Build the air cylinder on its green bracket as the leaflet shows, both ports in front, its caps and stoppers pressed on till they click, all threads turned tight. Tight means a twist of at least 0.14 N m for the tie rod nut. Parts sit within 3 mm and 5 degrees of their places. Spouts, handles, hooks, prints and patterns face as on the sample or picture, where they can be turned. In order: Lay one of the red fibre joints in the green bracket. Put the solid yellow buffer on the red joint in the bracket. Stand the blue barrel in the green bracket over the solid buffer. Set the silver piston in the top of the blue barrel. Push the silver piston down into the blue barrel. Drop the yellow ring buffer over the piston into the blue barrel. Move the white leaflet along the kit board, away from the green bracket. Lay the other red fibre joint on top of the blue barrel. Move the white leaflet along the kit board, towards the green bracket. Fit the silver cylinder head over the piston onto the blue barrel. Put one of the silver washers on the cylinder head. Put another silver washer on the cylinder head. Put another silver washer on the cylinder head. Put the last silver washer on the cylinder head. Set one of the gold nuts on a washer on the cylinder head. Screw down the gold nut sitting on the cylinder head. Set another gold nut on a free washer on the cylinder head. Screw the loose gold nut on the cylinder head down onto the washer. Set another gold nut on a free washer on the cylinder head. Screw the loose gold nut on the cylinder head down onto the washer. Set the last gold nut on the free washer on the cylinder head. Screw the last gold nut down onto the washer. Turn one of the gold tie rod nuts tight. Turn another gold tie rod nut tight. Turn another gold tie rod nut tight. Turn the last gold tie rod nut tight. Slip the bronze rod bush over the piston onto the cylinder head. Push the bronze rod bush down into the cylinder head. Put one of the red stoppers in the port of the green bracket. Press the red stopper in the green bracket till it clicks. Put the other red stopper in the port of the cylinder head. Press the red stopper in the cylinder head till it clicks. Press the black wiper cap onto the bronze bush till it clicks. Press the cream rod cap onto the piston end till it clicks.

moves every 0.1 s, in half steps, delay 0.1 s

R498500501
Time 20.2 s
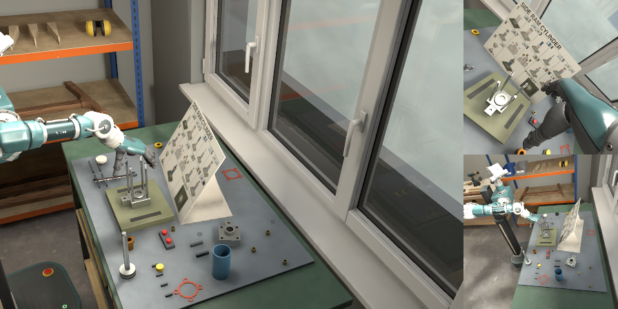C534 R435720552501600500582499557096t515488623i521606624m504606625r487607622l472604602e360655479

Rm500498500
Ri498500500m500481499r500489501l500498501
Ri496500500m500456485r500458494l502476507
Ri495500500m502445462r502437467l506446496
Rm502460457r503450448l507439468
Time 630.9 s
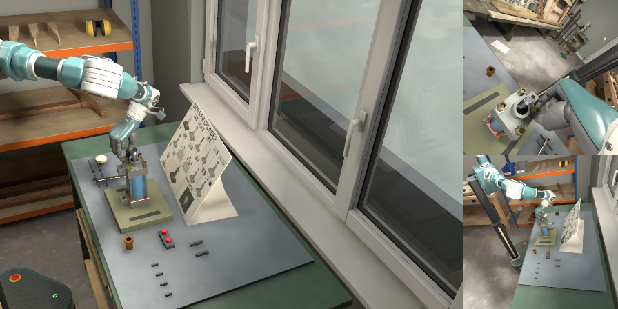C534 R423729579496600498432496427001t516536625i516559625m506545569r490542562l479541556e420637537

Rt501498500i499502500
Rt501496500i499504500
Rt499497500i501503500
Rt495498500i506502500
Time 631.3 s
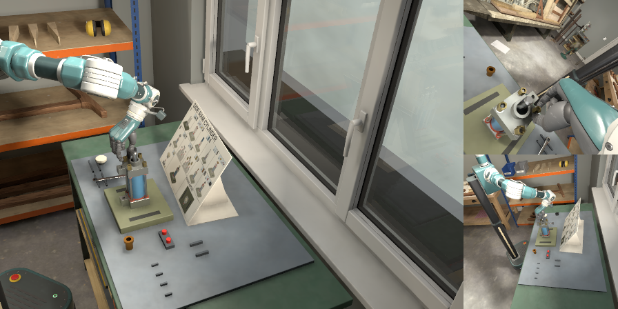C534 R423729579496600498432496427007t517532625i516562626m506545570r490542562l479541556e420637537

Rt490502500i510499500
Rt488505500i510496500
Rt493506499i506494499
Rt500508499i500492499
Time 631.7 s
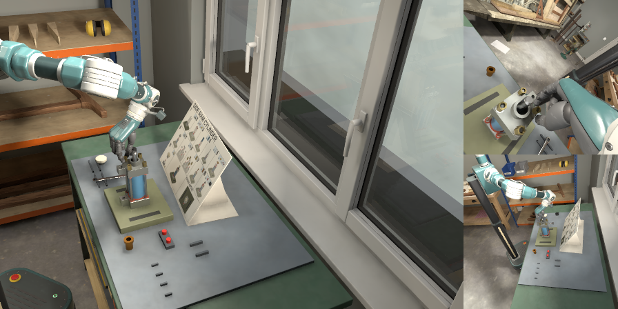C534 R423729579496600498432496427002t505536625i527559625m506545569r490542562l479541556e420637537

Rt508511498i496489497
Rt510512498i495488497
Rt510507499i496491497
Ri496492497
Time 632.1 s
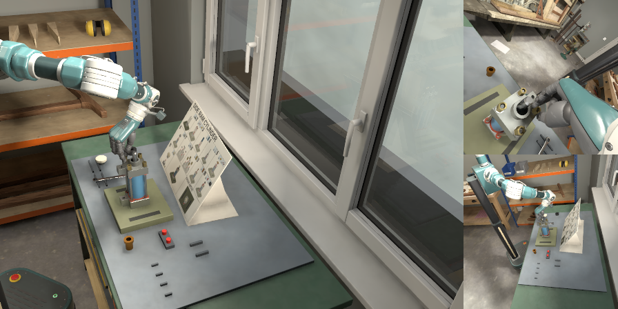C534 R423729579496600498432496427000t508540624i525555626m506545569r490542562l479541556e420637537

Rt510507498i496491496
Rt510508497i496490496
Rt510509496i496490495
Ri495489495
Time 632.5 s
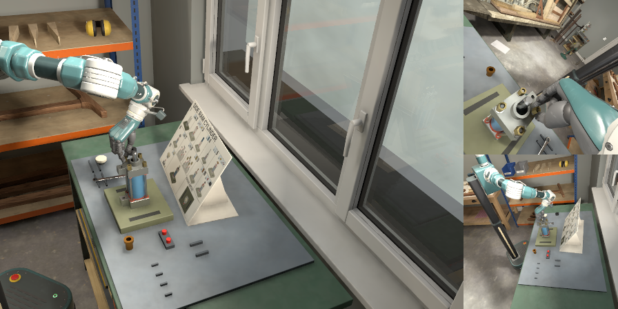C534 R423729579496600498432496427000t511538624i522557626m506545569r490542562l479541556e420637537

Rt509511495
hold
hold
Rt503499500i498501500
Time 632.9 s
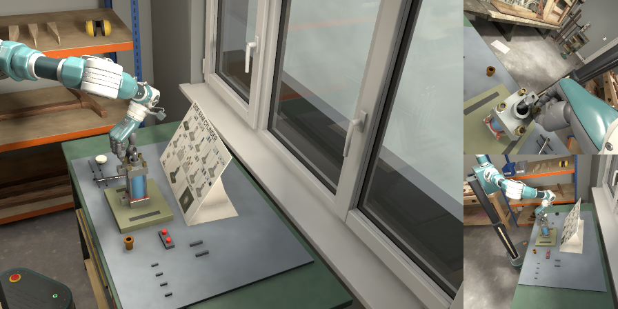C534 R423729579496600498432496427001t515536624i517558625m506545569r490542562l479541556e420637537

Rt503496500i498505500
Rt502496500
Rt497497500i503503500
Rt491500500i508500500
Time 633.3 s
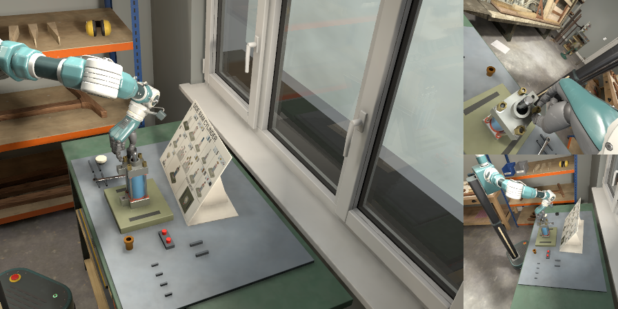C534 R423729579496600498432496427007t516532624i516563625m506545569r490542562l479541556e420637537

Rt488504500i511496500
Rt490506500i509495500
Rt498508500i503493499
Rt505510499i497490498
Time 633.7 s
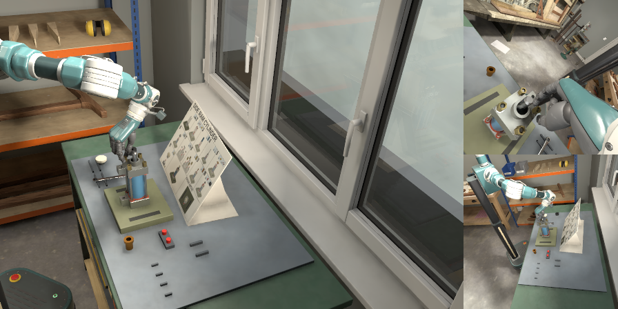C534 R423729579496600498432496427000t504537624i528558625m506545569r490542562l479541556e420637537

Rt510512498i494488497
Rt511507499i495491497
hold
Rt510507498i497491496
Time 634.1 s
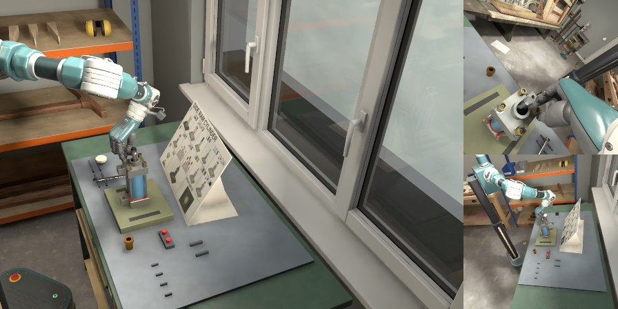C534 R423729579496600498432496427000t509539625i524556626m506545569r490542562l479541556e420637537

Rt509508497i496490496
R497500499t509509497
Rt510510496i496489495
Ri496489495
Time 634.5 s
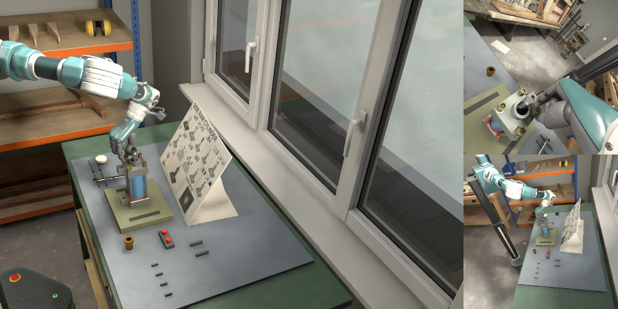C534 R423729579496600498432496427000t510538624i521558626m506545569r490542562l479541556e420637537

Ri497488495
Rt509512496
Rt505499500i498500500
Rt505496500i498503500
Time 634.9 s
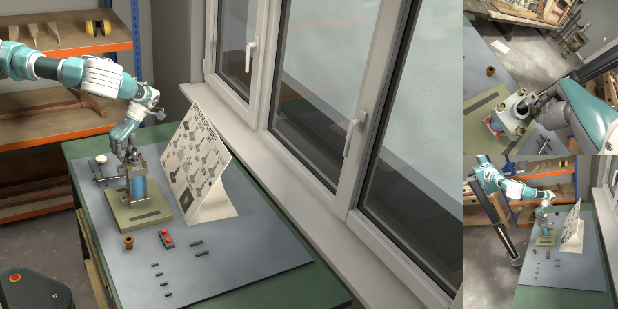C534 R422729579496600498432496427001t513536624i516559626m506545569r490542562l479541556e420637537

Rt504495500i499504500
Rt500496500i502503500
Rt494499500i507501500
Rt489503500i510498500
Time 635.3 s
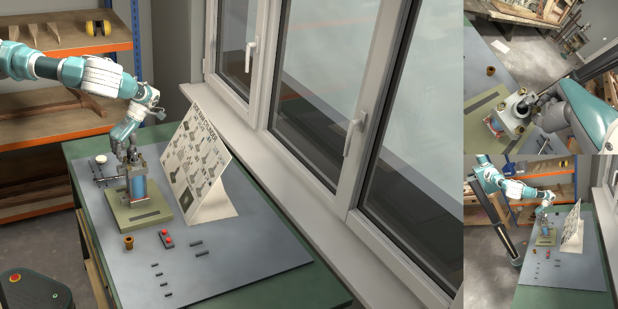C534 R423729579496600498432496427008t515531625i518563626m506545569r490542562l479541556e420637537

Rt489506500i510495500
Rt494507499i505494499
Rt502509499i499491498
Rt508511498i495488497
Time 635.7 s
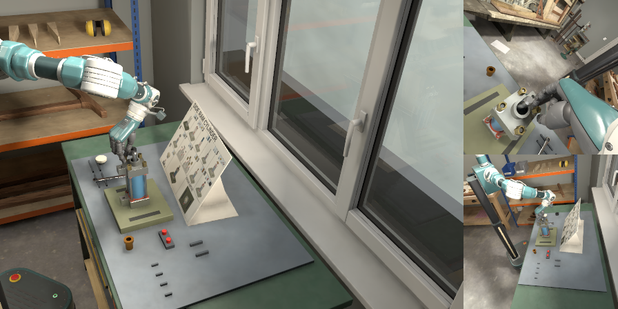C534 R423729579496600498432496427000t505539624i527557625m506545569r490542562l479541556e420637537

Rt509511498i494487496
Rt510507499i495491497
Rt510507498
Rt511507498
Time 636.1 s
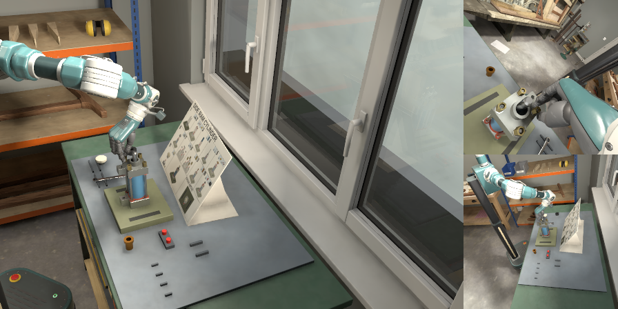C534 R422729579496600498432496427000t508541624i523556626m506545569r490542562l479541556e420637537

Ri497490496
Rt511507497i496490495
Rt511508497i496489495
Rt511508497
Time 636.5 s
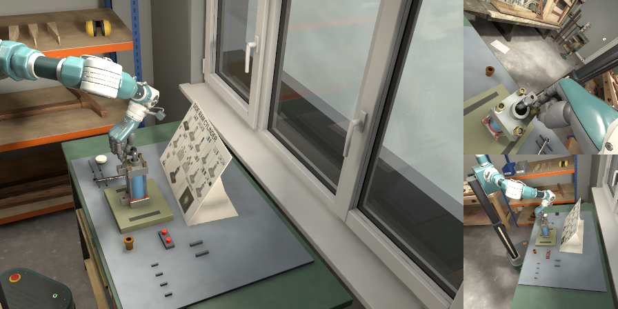C534 R422729579496600498432496427000t509541623i519557625m506545569r490542562l479541556e420637537

Ri498489496
hold
Rt508505498i500492497
Rt507496500i500500499
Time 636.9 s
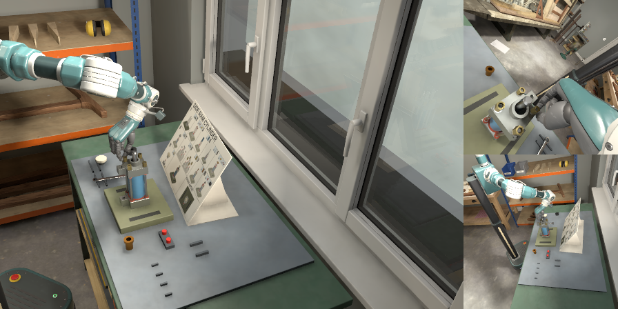C534 R422729579496600498432496427000t511541623i516557625m506545569r490542562l479541556e420637537

Rt506490501i499506500
hold
hold
Rt500499500i500502500
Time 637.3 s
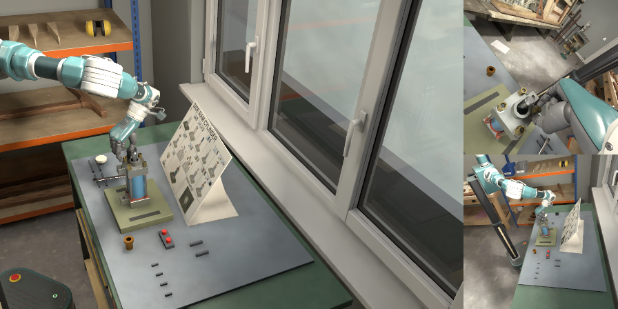C534 R423729579496600498432496427008t517531624i515563625m506545570r490542562l479541556e420637537

Ri501501500
Ri500499500
Ri499500500m500500502r500499501l500499501
Rt498499500i499500500m500499504r500498504l500500502
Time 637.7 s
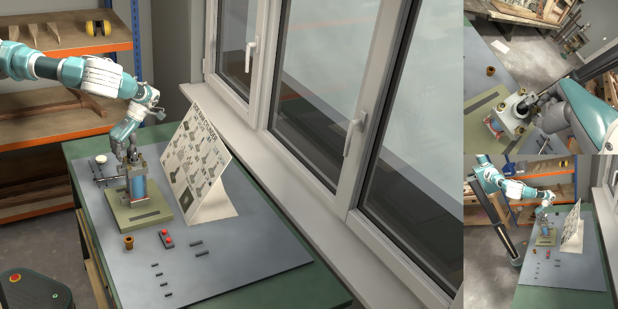C534 R423729579496600498432496427008t516531624i515563625m506545570r490542562l479540556e420637537

Rl500500502
Rt499497500i500502500m500499503r500500502l500500501
Rr500500501l500499501
R496500499
hold
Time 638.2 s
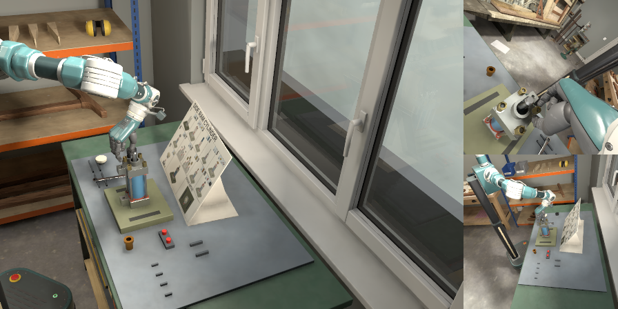C534 R423729579496600498432496427011t515529624i515565625m506544574r490540566l478540559e420637537

R497500499l501499501
hold
R497500497
R497502497
hold
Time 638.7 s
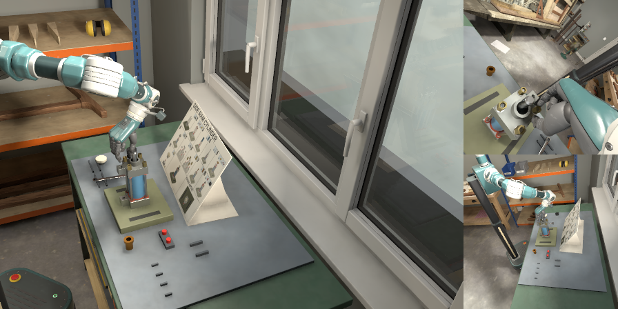C534 R423730579496600498432496427011t515528624i515565625m506544574r490540566l479539560e420637537

hold
R497498499t500500501
hold
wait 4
Rt500505500i500496500
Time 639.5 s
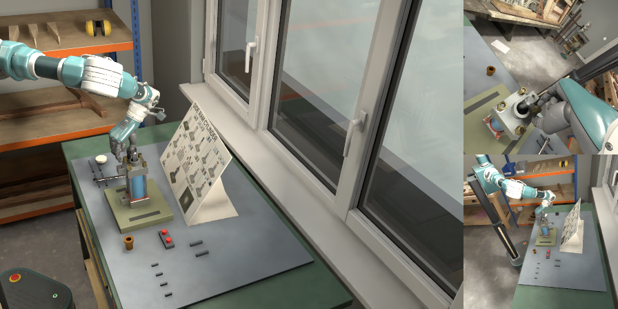C534 R423729579496600498432496427010t515529625i515565625m506544574r490540566l479539560e420637537

hold
Rt500506500i500496500
Rt500506500i500496500
Rt500505500i500495500
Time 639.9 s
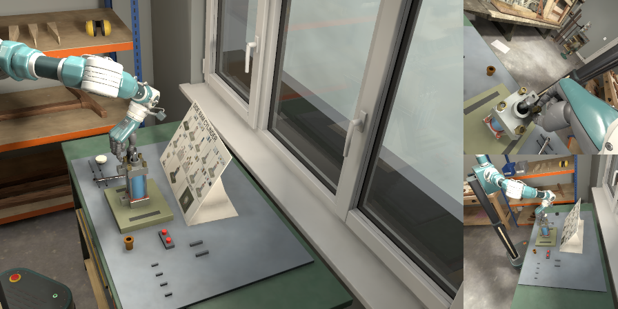C534 R423729579496600498432496427003t515535625i515561626m506544574r490540566l479539560e420637537

Rt500502499i500499500
Rt501506498i501495498m500500499r500500499l500500499
Rt501511496i502490496m500500497r500500497l500500497
Rt501514495i502487495l501500497
R497502499i502488496m500500497r500500497
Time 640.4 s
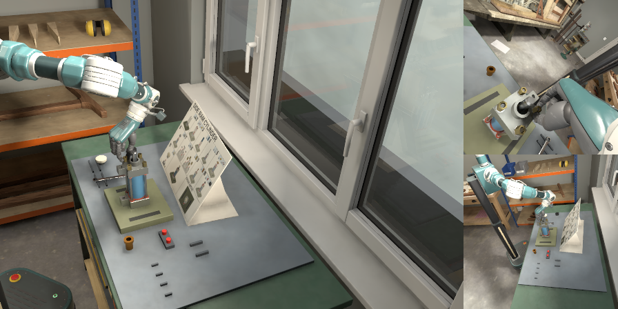C534 R423730579496600498432496427000t515536624i516559625m506544572r490540564l479539557e420637537

Rm500500497r500500497l501501497
Rm500500497r500500497
Rm500500497r500500497l500500498
Rm500500497r500500497l500500498
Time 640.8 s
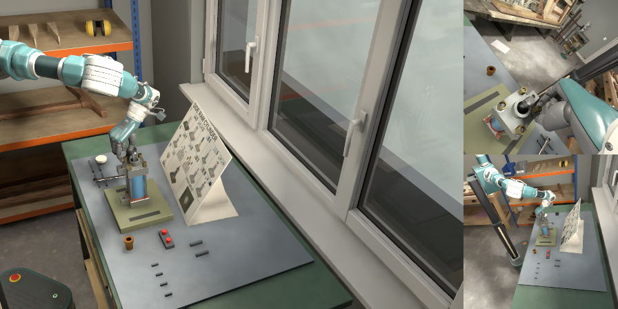C534 R423730579496600498432496427000t515537624i516560625m507544569r490540561l479540554e420637538

hold
Rm500500497r500501497l500501498
hold
Rm500500497
Rr499501499l500501499
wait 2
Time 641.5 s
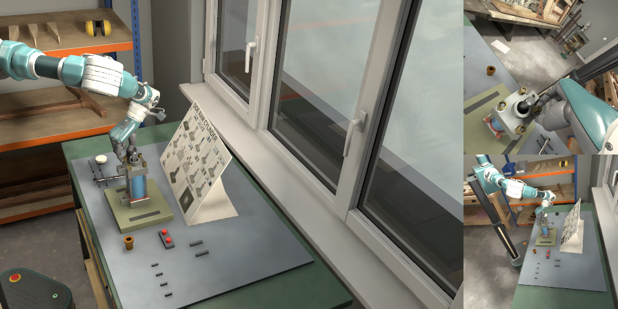C534 R423730579496600498432496427000t515537624i516560625m507545563r490542556l478541551e420637538

Rm500501499r500502499
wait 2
R495502498500506500500
R495502498500518500500
R495500498500528500500
R497500497497534499500
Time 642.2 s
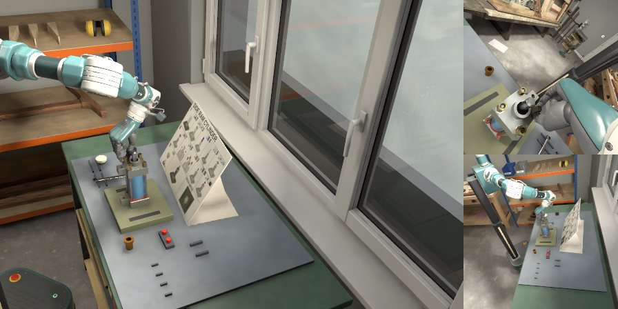C534 R423730579496600498427496432001t514537624i516559625m507545563r490543556l478541551e419638535

R497502497497534499500
R496502499498534501500
R496500499500532500500t504513496
R495500498499532498500
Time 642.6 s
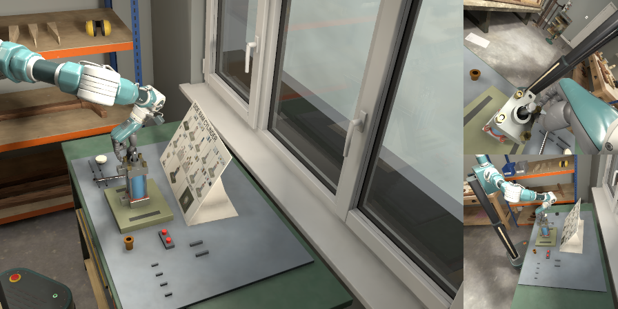C534 R423730579496600498413496451000t513537624i516559625m507545562r490543556l478541551e418643531

R497500497497532499500
R497502497497534499500
R497502497498534501500
R496502495500534500500
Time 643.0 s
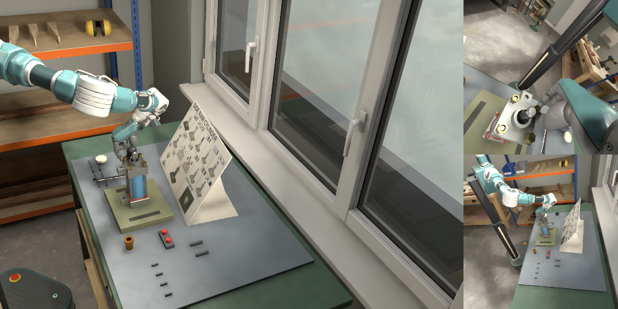C534 R423730580496600498404496473000t513539623i516558625m507545562r490543556l478541551e415649525

R497500497499532498500
R496502499497532499500t505511497
R496502499497534499500
R497502497498534501500
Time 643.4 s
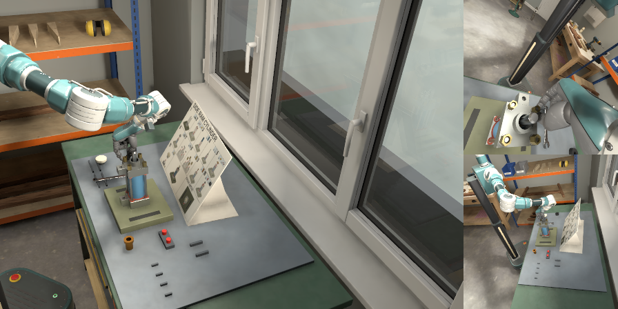C534 R423730580496600498400496495000t512539623i516557625m507545562r490543556l478541551e411654520

R497502497498532501500t506510497
R497502497497532499500
R496502495499526498500
R495500493500514500500t502508497i501492497
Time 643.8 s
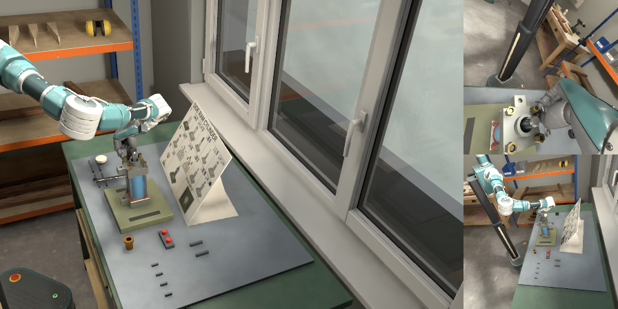C534 R423730581497600498402497518000t514542623i517554624m507545562r490543556l478541551e407659516

Rt503508497
hold
hold
Rt503506498i501494498m500500501e487536498
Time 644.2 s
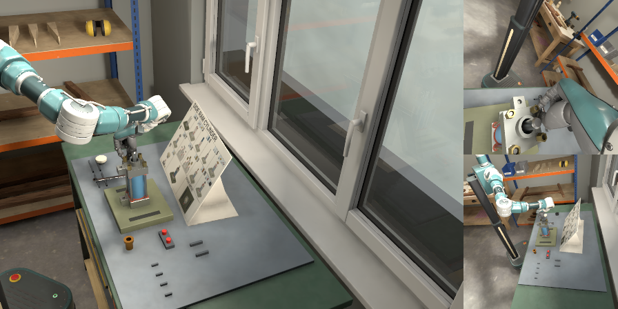C534 R423730580496600499402497522000t513543623i517554624m507545562r490543556l478541551e406659515

Rt503499500i500500499m500498504r500499502l500499501e472572499
R494500496t503491501i499506501m500499506r500498505l501498506
Rt503489502i499508502m500499506r500498509l500498505
Rt503488502i499508502
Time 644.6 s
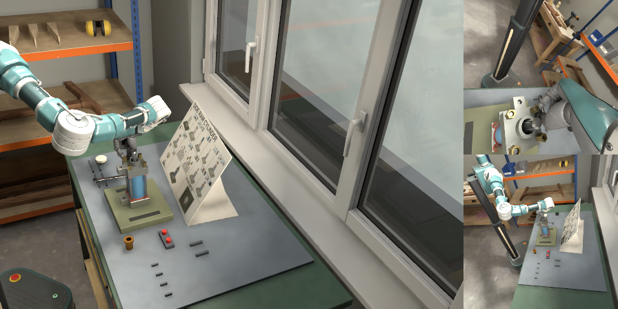C534 R423730580496600499402497522000t512538623i516558624m507544567r490541560l479540555e403668515

Rt504490502i499504501l500500502
Rt504491502m499500502r500500502
Rm499500502l501500502
Rt504492501m500500502
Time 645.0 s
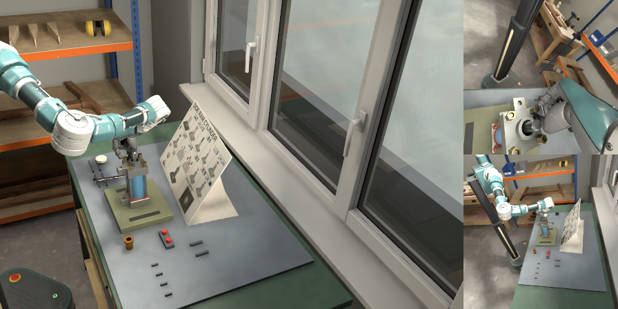C534 R423730580496600498402497521006t514532624i515564626m506543570r490540566l478539557e403668515

Rm500500502l500500502
Rt504492501m500500502
Ri500499500m500500502l500500501
Rt504492502m500500502
R497500499500500500500
Rt504492502
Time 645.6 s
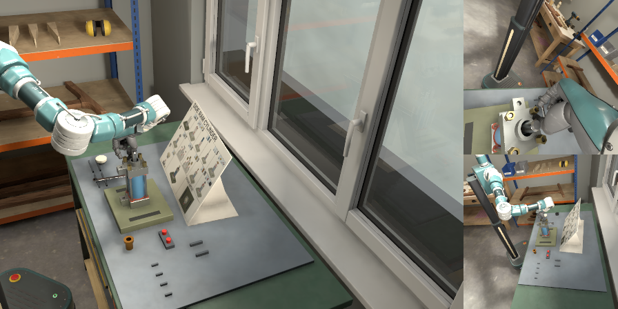C534 R423730580496600498402497521007t515531624i515563626m506543574r490540566l478539560e403668515

R499500498t504492502
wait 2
Rt503490501i500503500
R499500496t503490501
Rt503489501
hold
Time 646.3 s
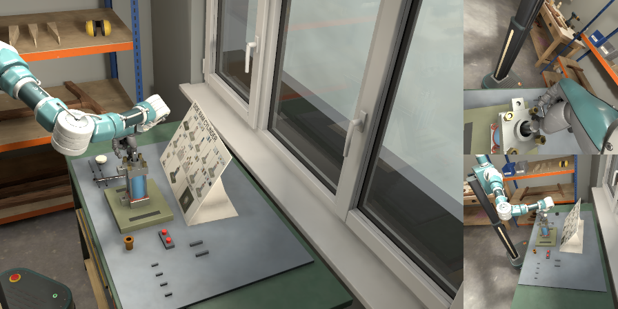C534 R422729580496600498402497521010t515529625i515565626m506543575r490540566l479539560e403668515

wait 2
R503498497t503490501
hold
R501494497
R501484496
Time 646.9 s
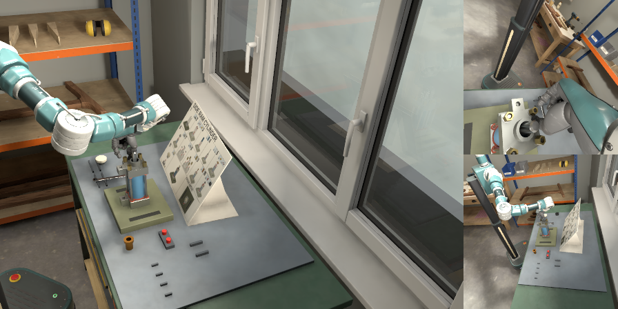C534 R422729580496600498402497521012t515528624i515566626m506543575r490540566l479539560e403668515

R501474496
R501462496
R499456498
R497462499t501497500
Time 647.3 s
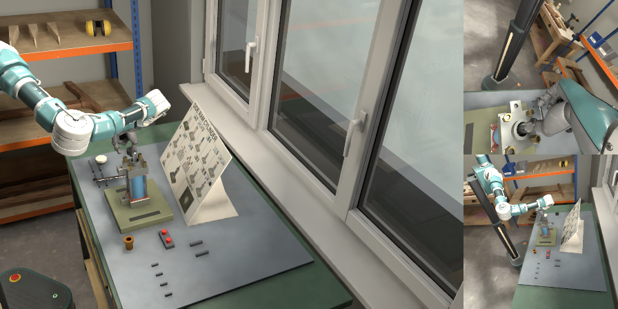C534 R423722580496600498402497521020t518520625i515566626m506543575r490540566l479539560e403667514

R496474499t499503500
Rt498507499
Rt498507499
R498498501t499505499
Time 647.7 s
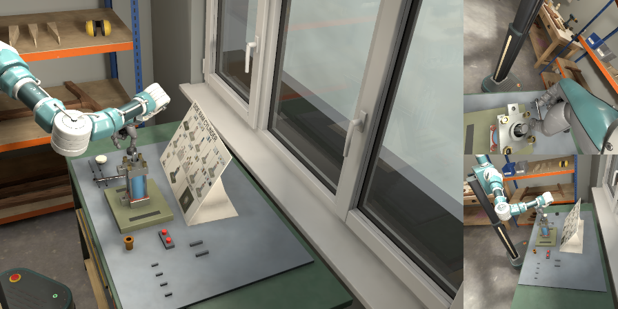C534 R423719580496600498402497521015t516525625i515566626m506543575r490540566l479539560e402667514

Rt499503500
hold
hold
R496500501
hold
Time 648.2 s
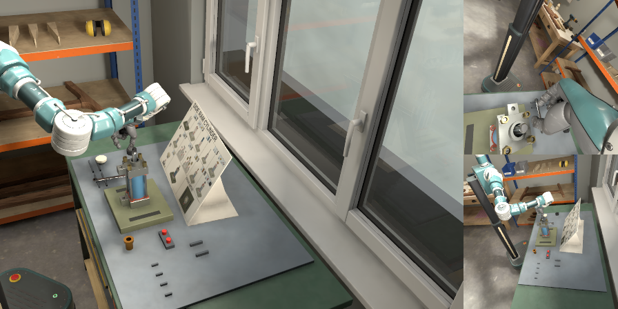C534 R423719580496600498402497521012t515528625i515566626m506543575r490540566l479539560e403667514

hold
R498498501
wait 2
R497486499
R497468499
